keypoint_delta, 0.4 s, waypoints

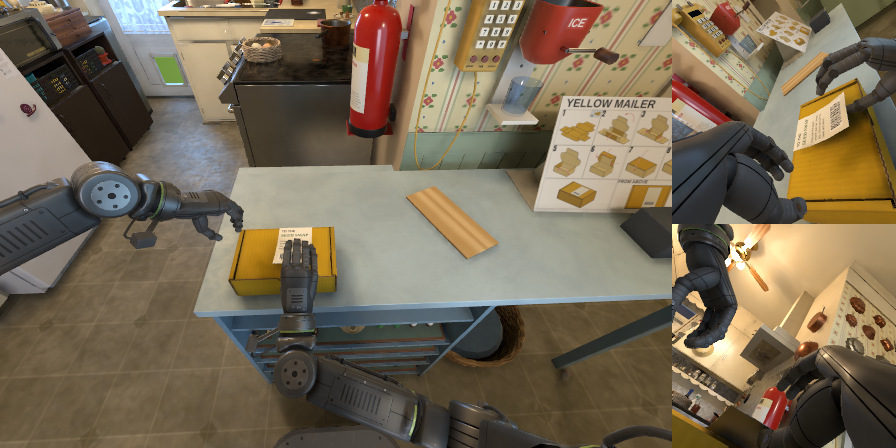R -83 437 304, -10 26 96, 8 -96 26, 40, tips 12 13 105, 17 65 105, 3 65 105, -11 66 102, -23 67 92. L -213 411 342, 11 99 8, -82 14 -56, 26, tips 12 -20 104, 18 -58 106, 3 -59 105, -10 -59 102, -23 -61 92. Base. Head -3 48. Camera 1349, 1 75 66, 100 -1 0

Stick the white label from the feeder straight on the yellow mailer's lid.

R501500493499495500499504498t501501500i500500500m500501500r500500500l500500500 L500500500503499502496500497t500500500i500500500m500500500r500500500l500500500
